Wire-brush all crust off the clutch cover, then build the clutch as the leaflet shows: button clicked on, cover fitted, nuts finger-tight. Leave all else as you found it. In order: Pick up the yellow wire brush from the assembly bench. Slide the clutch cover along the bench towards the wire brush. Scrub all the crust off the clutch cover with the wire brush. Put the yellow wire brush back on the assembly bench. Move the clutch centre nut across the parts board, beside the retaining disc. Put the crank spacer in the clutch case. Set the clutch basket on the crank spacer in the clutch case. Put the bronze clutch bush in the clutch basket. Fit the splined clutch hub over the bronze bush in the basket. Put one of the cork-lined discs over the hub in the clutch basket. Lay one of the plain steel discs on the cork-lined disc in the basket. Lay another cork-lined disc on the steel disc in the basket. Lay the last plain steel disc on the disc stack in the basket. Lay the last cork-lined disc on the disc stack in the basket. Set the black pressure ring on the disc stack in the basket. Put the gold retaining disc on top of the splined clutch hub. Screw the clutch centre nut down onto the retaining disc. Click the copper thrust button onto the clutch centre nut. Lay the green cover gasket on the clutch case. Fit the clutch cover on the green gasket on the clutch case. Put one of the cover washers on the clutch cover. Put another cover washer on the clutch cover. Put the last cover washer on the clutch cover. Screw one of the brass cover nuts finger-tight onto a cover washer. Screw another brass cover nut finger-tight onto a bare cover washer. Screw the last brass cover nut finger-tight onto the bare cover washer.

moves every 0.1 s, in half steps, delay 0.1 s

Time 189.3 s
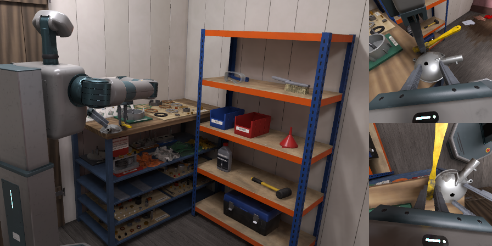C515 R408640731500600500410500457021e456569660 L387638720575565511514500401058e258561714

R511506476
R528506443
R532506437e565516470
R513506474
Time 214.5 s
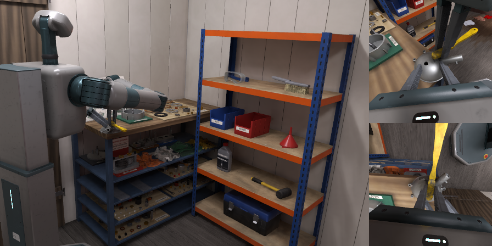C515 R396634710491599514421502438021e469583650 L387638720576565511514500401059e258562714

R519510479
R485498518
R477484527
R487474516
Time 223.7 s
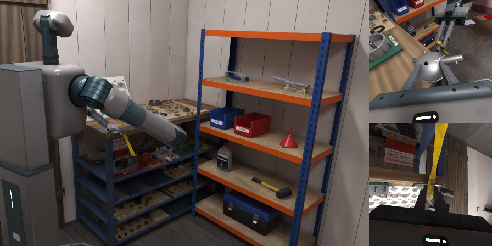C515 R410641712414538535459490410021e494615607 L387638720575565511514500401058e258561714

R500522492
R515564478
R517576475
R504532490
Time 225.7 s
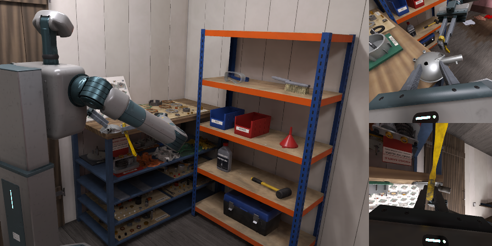C515 R415641708410532531464486408021e494616605 L387638720575565511514500401058e258562714

R481504481497478536500
R481504481497478536500
R481504479499478536500
R483504481499478534500
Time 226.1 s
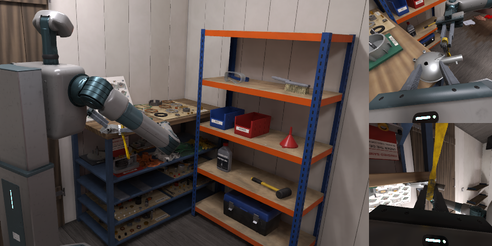C515 R411641705402511517481478404021e485623609 L387638720575565511514500401058e258562714

R483504481497476534500
R483504481497478532500
R483502483497480530500
R486502488499486520500
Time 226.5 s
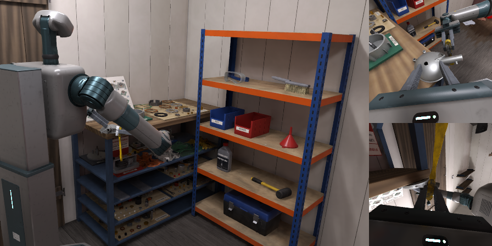C515 R408642702400490503500475403021e475628616 L387638720575565511514500401058e258562714

hold
hold
hold
hold
R486496498500500502500
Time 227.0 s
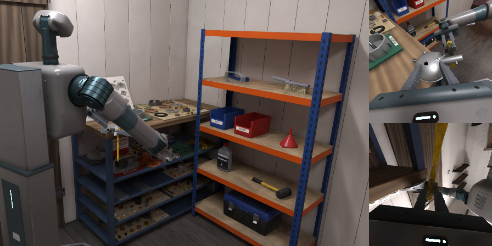C515 R407642701401484498506475403021e469629620 L387638720575565511514500401058e258562714

R472494497
R466494497
R472490501
R488470508
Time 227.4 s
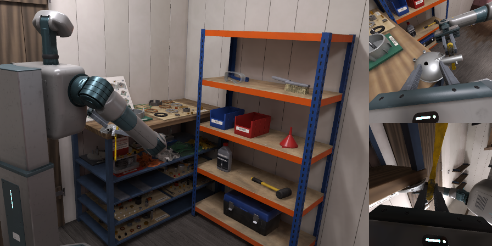C515 R403642700401483498506475403021e468630620 L387638720575565511514500401058e258562714

R500456510
R500480504
R492524492e492504502
R487558482
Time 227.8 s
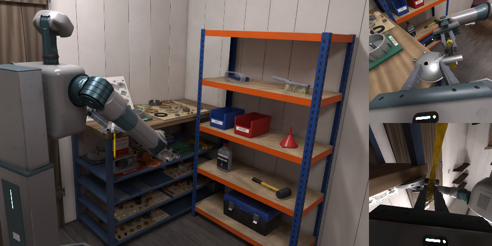C515 R402637702401484498506475403021e469629620 L387638720575565511514500401058e258561714

R485562481
R492522492
R500474506
R507440516
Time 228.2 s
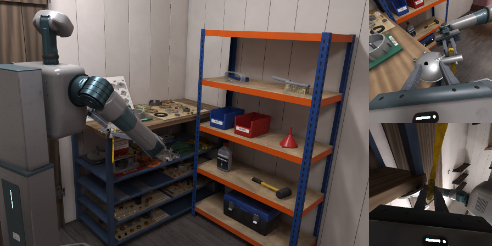C515 R400646699402482499506474404021e466632619 L387638720575565511514500401058e258561714

R507434516
R500474506
R492522492
R487560482
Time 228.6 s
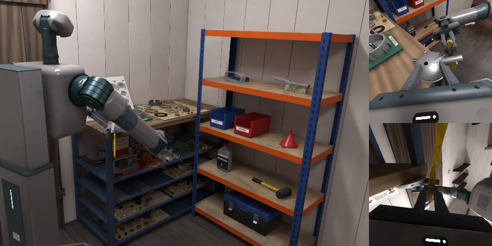C515 R402637702401484498506475403021e470628620 L387638720575565511514500401058e258561714

R485564481
R492522494
R502472506
R507436516
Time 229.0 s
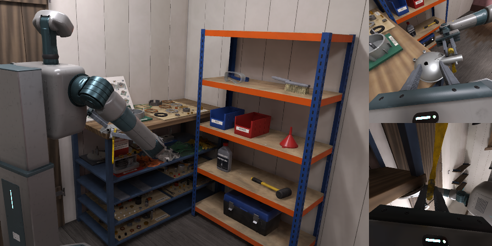C515 R400646699402482498506474404021e466632619 L387638720575565511514500401058e258561714

R507434516
R500474506
R492522492
R487558482
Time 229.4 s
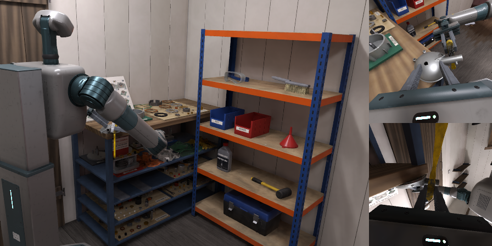C515 R402637702401484498506475403021e470629620 L387638720575565511514500401058e258561714

R485564479
R492522492
R502478504
R512464510500498496500
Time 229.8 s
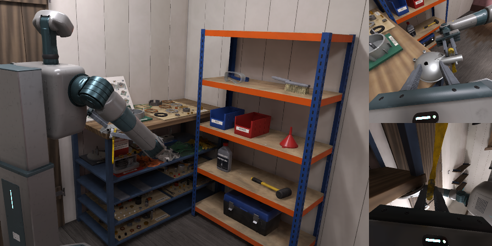C515 R400646699402482499506474404021e466632619 L387638720575565511514500401058e258561714

R518476507500498494500
R518490503501496484500
R512492502501494474500
R506488504503490464500
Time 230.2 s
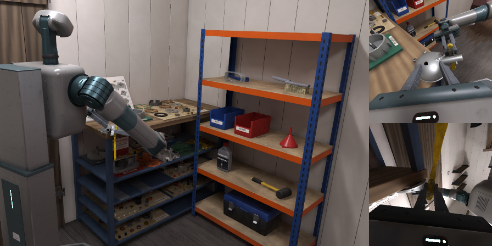C515 R402641700401487497506474404021e469629620 L387638720575565511514500401058e258561714

R502488504503490460500e543440523
R502486502501490460500
R500486502501490460500
R498486502501490462500
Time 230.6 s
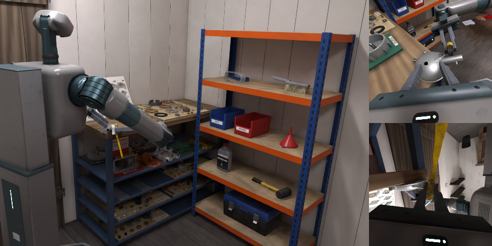C515 R403639701401511491506474404021e477619624 L387638720575565511514500401058e258561714

R496488502503490466500
R490496500501492478500
R484496499500496488500
R478478503
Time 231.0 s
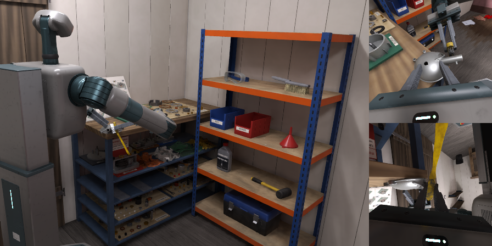C515 R402637702406532486506474404021e481610628 L387638720575565511514500401058e258561714

R478458509
R488482502
R506526492
R521562483
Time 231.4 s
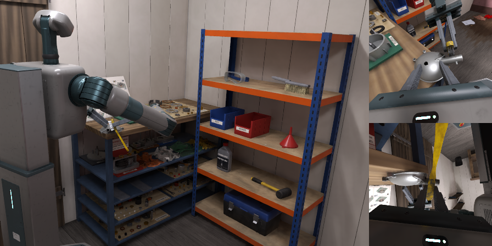C515 R399633703407534485506474404021e481607630 L387638720575565511514500401058e258561714

R523568481
R506524490
R486476504
R472438511
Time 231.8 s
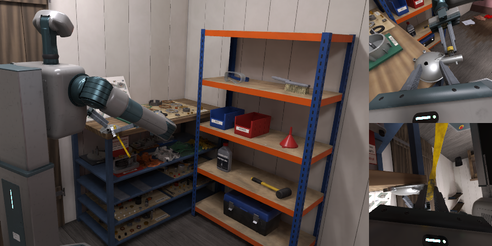C515 R403642701407533485506474404021e480612627 L387638720575565511514500401058e258561714

R470434511
R486474500
R506524488
R521562479500500504500
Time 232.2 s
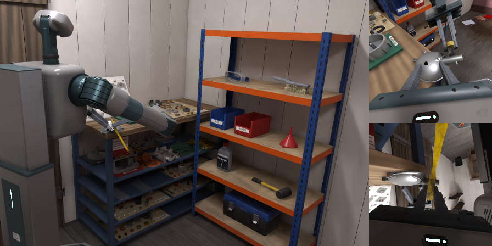C515 R399633703407535485506474404021e481608630 L387638720575565511514500401058e258561714

R523566477
R506524486
R486474500
R472438509
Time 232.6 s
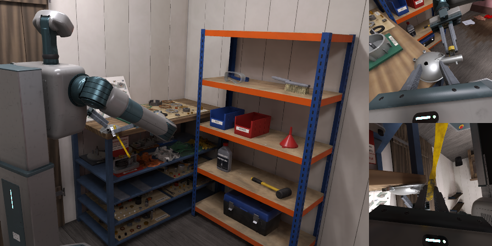C515 R403642700407533486506474404021e481612626 L387638720575565511514500401058e258561714

R470434509
R486474500
R504520488
R510536486
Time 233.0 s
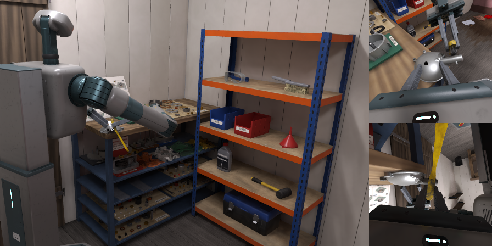C515 R399633701407534485506475403021e482608628 L387638720575565511514500401058e258561714

hold
hold
hold
R506528488
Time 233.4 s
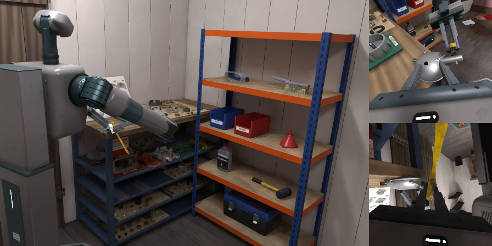C515 R401637700407533486506475403021e482611627 L387638720575565511514500401058e258561714

R515546482
R504522488
R486474500e504486510
R472438509
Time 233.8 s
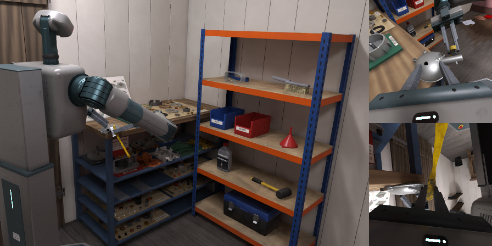C515 R403642698407533486506474404021e482613625 L387638720575565511514500401058e258561714

R472434509
R486476500
R506524488
R521560479
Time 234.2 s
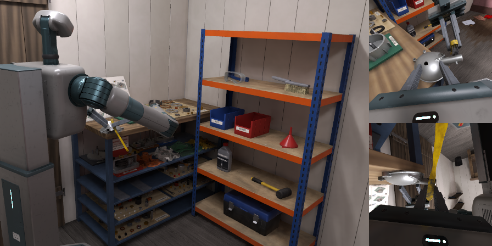C515 R399633700407534485506475403021e483608627 L387638720575565511514500401058e258561714

R523566477
R506524486
R486474500
R472438509
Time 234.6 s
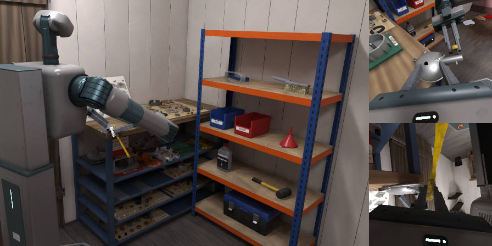C515 R403641697407533486506474404021e483613624 L387638720575565511514500401058e258561714

R470434511
R486474500
R506524486
R521560477
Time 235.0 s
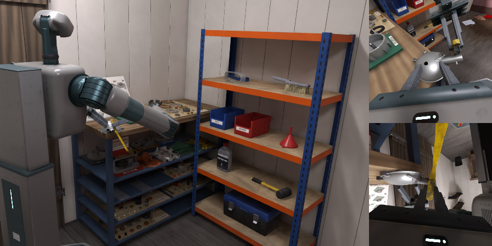C515 R399632699407534486506475403021e484608626 L387638720575565511514500401058e258561714

R523566477
R506524488
R488476502
R474438511
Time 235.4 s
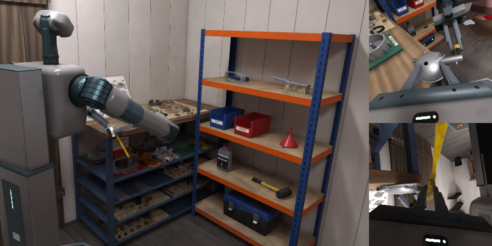C515 R403641695407533486506474404021e484613622 L387638720575565511514500401059e258561714

R472434513
R486476502
R506526490
R521564481
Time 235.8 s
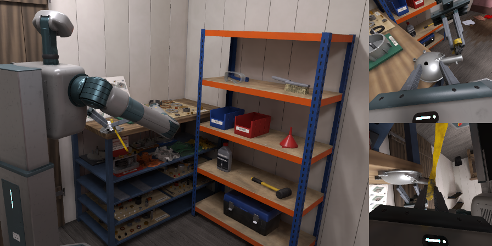C515 R399632698407534485506475403021e484609625 L387638720575565511514500401059e258561714

R523568481
R506526492e498504496
R490478504
R496460508
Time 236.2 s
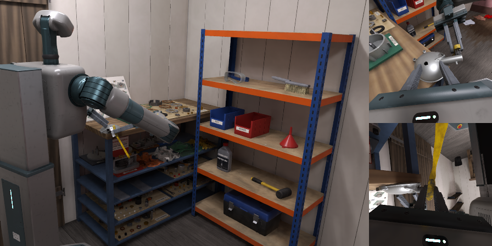C515 R403641695407532486506474404021e484613622 L387638720575565511514500401059e258561714

R512470506500500502500
R522488503500504512500
R518500501499506524500
R506510498497508534500
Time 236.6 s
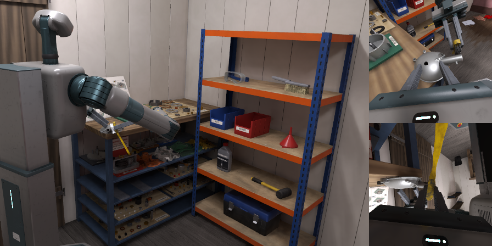C515 R403635697406531486506474404021e485610623 L387638720575565511514500401059e258561714

R498514498497510542500
R496516496497512544500
R496516496499512544500
R496516496499512544500
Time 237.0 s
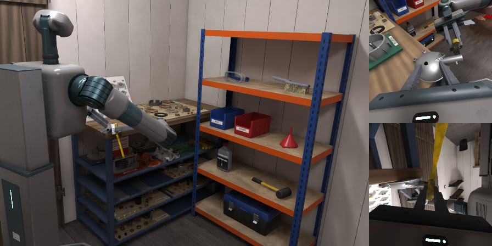C515 R404638696401508491506474404021e480621619 L387638720575565511514500401059e258561714

R496516496499512544500
R498518496497512544500
R498516496497512544500
R498516496497512544500
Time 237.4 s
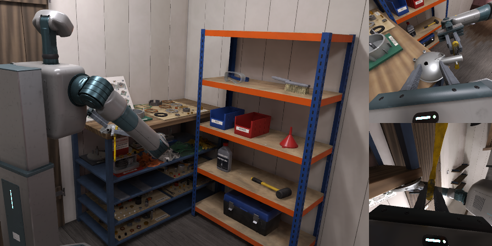C515 R403641696402481499506474404021e471632615 L387638720575565511514500401059e258561714

R500516496499512542500
R500516496499512542500
R500516496497512542500
R494510496497508536500
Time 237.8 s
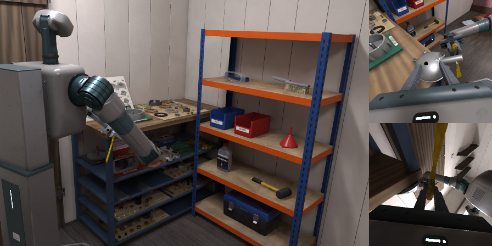C515 R403644695411455506506475403021e459640613 L387638720575565511514500401059e258561714

R490500498499506528500
R482490501499504516500
R484482503
R504466508
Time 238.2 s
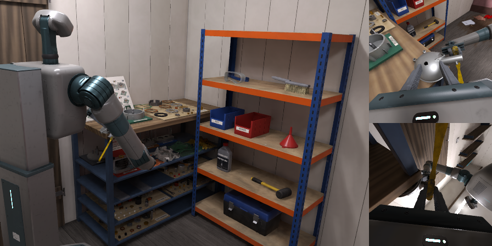C515 R401645695421440511506474404021e450644614 L387638720575565511514500401059e258561714

R522460511
R510482504
R480518493
R457546483
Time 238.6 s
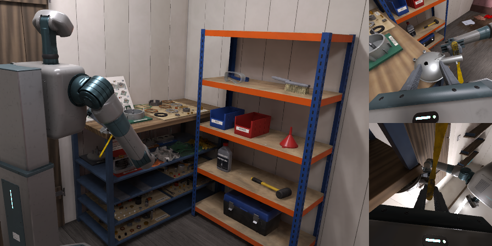C515 R403640696421440511506474404021e452644612 L387638720575565511514500401059e258561714

R455550483
R482516493
R514476506
R538450513
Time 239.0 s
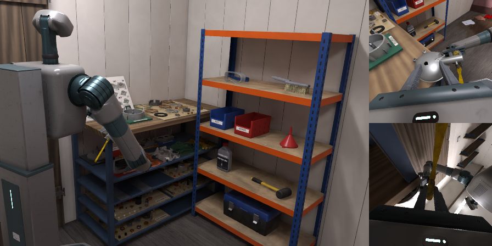C515 R397647694422439512506474404021e446645613 L387638720575565511514500401059e258561714

R540446515
R514478506
R484514493
R474526491
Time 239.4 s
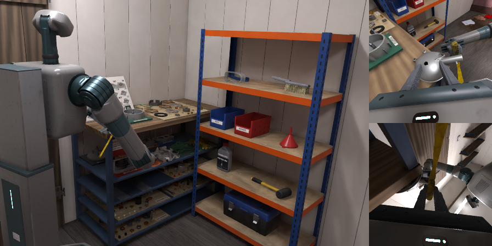C515 R403640696421440511506474404021e452644612 L387638720575565511514500401059e258561714

R482516493
hold
hold
R478520491
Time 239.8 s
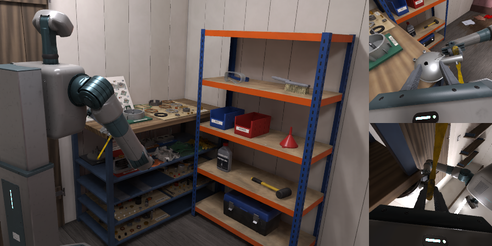C515 R400643695422439511506474404021e449645613 L387638720575565511514500401059e258561714

R468534487
R484514493
R514478506
R538450515e540486499
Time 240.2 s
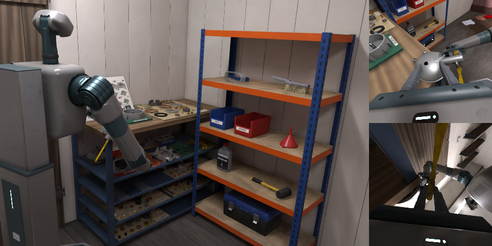C515 R397647694422439512506474404021e446646613 L387638720575565511514500401059e258561714

R540446515e540486501
R512478504
R480518493
R456546485
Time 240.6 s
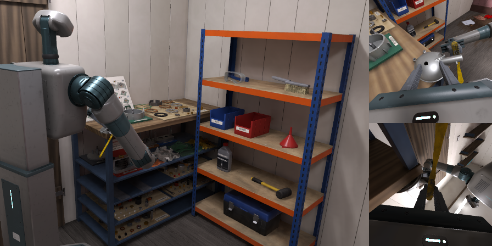C515 R403640696421440511506474404021e453643612 L387638720575565511514500401059e258561714

R455550483
R480518491
R514478504
R538450515
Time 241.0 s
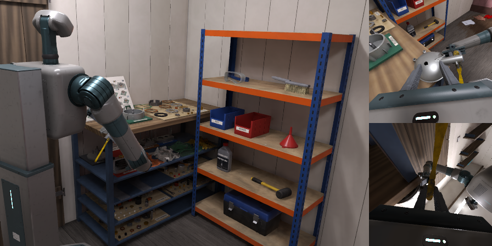C515 R397647694422439512506474404021e447645613 L387638720575565511514500401059e258561714

R539446517
R512480504
R480518493
R457546483
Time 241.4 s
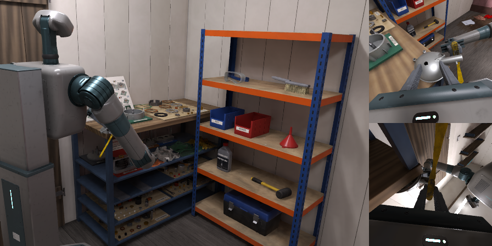C515 R403640696421440511506474404021e453644612 L387638720575565511514500401059e258561714

R455550483
R480518493
R512482504
R520470509
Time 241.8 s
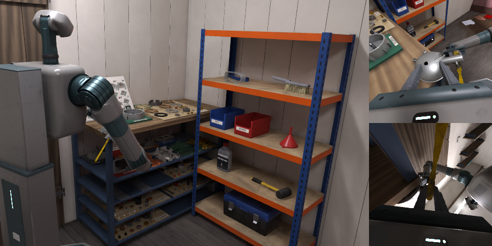C515 R397647694422439512506474404021e447645613 L387638720575565511514500401059e258561714

R512480504
hold
hold
R508504498
